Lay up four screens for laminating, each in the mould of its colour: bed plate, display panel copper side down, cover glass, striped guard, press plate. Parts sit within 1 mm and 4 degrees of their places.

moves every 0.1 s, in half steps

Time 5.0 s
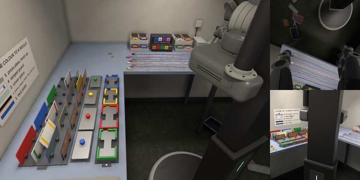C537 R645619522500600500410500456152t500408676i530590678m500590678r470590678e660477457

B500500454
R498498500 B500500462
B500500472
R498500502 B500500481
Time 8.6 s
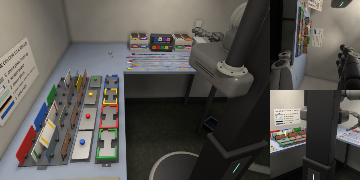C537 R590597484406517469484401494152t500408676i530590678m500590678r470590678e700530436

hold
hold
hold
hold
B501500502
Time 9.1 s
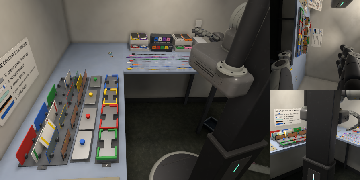C537 R590597484406517469485401494152t500408676i530590678m500590678r470590678e700531436

B503500509
B506500519
B509500530
R496500502 B513500540
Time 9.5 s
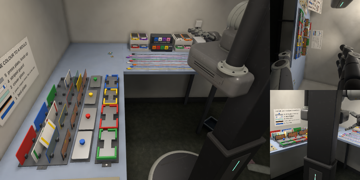C537 R584597485409517463485401492152t500408676i530590678m500590678r470590678e697531443

B516501548
B518501556
B520501562
B522501568
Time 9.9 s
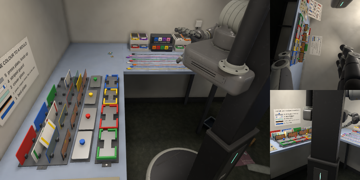C537 R565597487417517447487401490152t500408676i530590678m500590678r470590678e685531464

B523502573
R498502500 B524502577
R498500498 B525502578
B526502577
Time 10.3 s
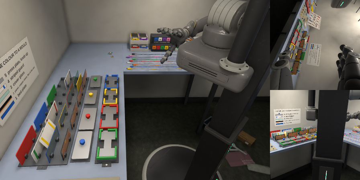C537 R544597484429517431489401488152t500408676i530590678m500590678r470590678e663531489

B526502577
B525502576
B523502572
B521502567
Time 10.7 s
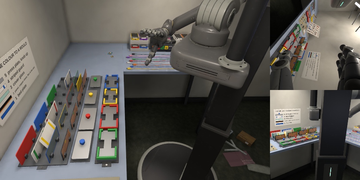C537 R521597476447517417492401485152t500408676i530590678m500590678r470590678e636531509

B520502561
B518501555
B515501546
R502500500 B512501539
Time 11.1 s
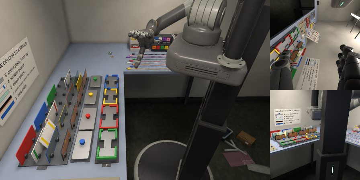C537 R505597467462517409495401484152t500408676i530590678m500590678r470590678e613531519

B510501530
B507501520
B503501509
R502500502
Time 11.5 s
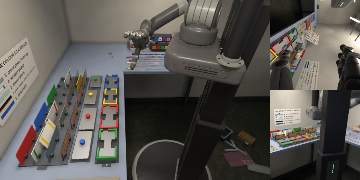C537 R500597463468517407496401484152t500408676i530590678m500590678r470590678e604531521

hold
hold
hold
R488504499502502496500t500506500i500494500m500494500r500494500 B500500500
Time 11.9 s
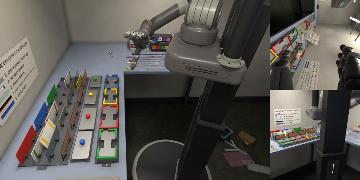C537 R500598463468517407496401484152t500408676i530590678m500590678r470590678e605531521

R476510498504506494500t500512500i500488500m500488500r500488500
R456518497509512489500i500489500m500489500r500489500
R440526496513516485500t500509499i500490499m500490499r500490499
R432528495513518483500t500508499i500489499m500489499r500489499
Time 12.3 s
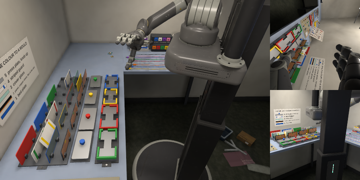C537 R490602462462527411485404478131t500421676i530575678m500575678r470575678e599529523

R430528497513520481500t500507500i500489500m500489500r500489500
R430528497515520481500t500507500i500488500m500488500r500488500
R430530495515520483500t500507500i500487500m500487500r500487500
R428530495515520483500t500507500i500488500m500488500r500488500
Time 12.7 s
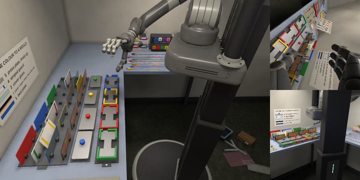C537 R474609462455541421468410471108t500429676i530560678m500560678r470560678e587524526

R428530495515520481500t500508499i500488500m500488500r500488500
R428528497515520481500t500509499i500488500m500488500r500488500
R428528497515520483500t500510500i500488500m500488500r500488500
R428528495515520483500t500511500i500488500m500488500r500488500
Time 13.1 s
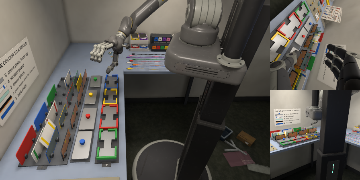C537 R458616461452555432451419468085t500438676i530546678m500546678r470546678e569517526

R428530495515520481500t500511500i500488500m500488500r500488500
R428530495517520481500t500511500i500488500m500488500r500488500
R426530495517520483500t500511500i500488500m500488500r500488500
R428530495515518483500t500512500i500488500m500488500r500488500
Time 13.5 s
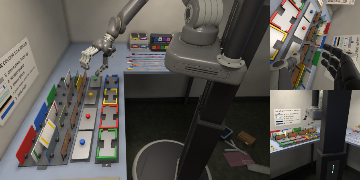C537 R442623460452569446436430468058t500451676i530532678m500532678r470532678e547508521

R428530495515518481500t500512500i500489500m500489500r500489500
R426528495515520481500t500512500i500495500m500495500r500495500
R426528493515520481500t500512500i500496500m500496500r500496500
R426528493515518481500t500512500
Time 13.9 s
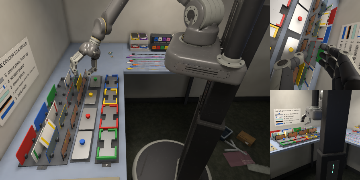C537 R428629459456579458424442470039t500462676i530525678m500525678r470525678e521500507

R426528495517518483500t500512500e391474400
R426528495517518483500t500505498i500496499m500496499r500496499e399486396
R428530495515520481500t500503500i500499500m500499500r500499500e406496393
R428530495515520481500t500504499i500498500m500498500r500498500e412508389
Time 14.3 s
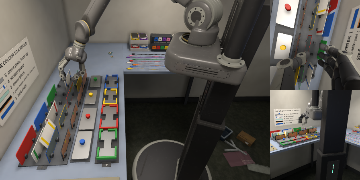C537 R410637459464590475412458477027t500472675i530522678m500522678r470522678e499498486

R426530495515518481500t500511497i500495499m500495499r500495499e418520388
R426530495515518481500t500501500i500501500m500501500r500501500e422532384
R428532495517518481500t500500501e428546386
R430534495517518483500e437562397
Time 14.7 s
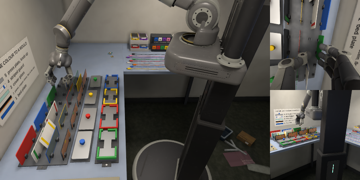C537 R394644458475596489405473486023t500475675i530522678m500522678r470522678e483505463

R434536495515516485500e448576412
R444540496511512487500
R456542497509510491500
R472538500506506496500
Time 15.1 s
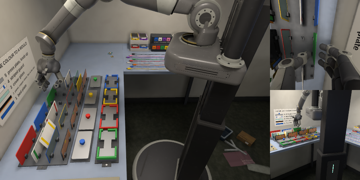C537 R383652457483599498402483493025t500475676i530523678m500523678r470523678e474523448

R484530501
R494516502
R500504502500500500500
hold
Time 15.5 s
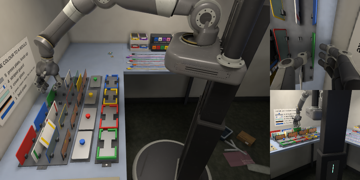C537 R381655457483599499402483493025t500475676i530523678m500523678r470523678e472529447

hold
hold
R500506500t500504500i500496500m500496500r500496500
R500510500t500505500
R502514502i500495500m500495500r500495500
